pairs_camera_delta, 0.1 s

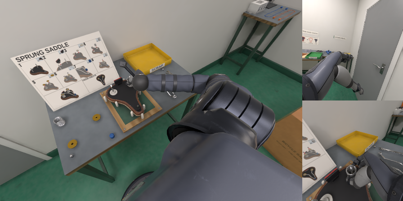R -119 -116 742, -59 22 78, 46 -70 54, 24, tips 14 20 124, 15 73 125, 6 45 63, -10 43 56, -22 42 51. L -578 173 136, -71 -10 70, 70 -21 68, 96, tips 15 12 123, 21 -106 124, 4 -106 125, -13 -107 122, -28 -104 102. Base. Head -50 53. Camera 1417, 0 -59 -80

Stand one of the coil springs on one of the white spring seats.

R: position x=+0 y=+0 z=+0 grip=+7 thumb thumb_x=+0 thumb_y=-6 thumb_z=+0 index index_x=+0 index_y=+5 index_z=+0 middle middle_x=+0 middle_y=-2 middle_z=+6 ring ring_x=+0 ring_y=-2 ring_z=+4 little little_x=+0 little_y=-1 little_z=+3 | L: position x=+0 y=+0 z=+0 | base forward=+0 left=+0 turn_left=+0.0 | head pan=+0.1 tilt=+0.0
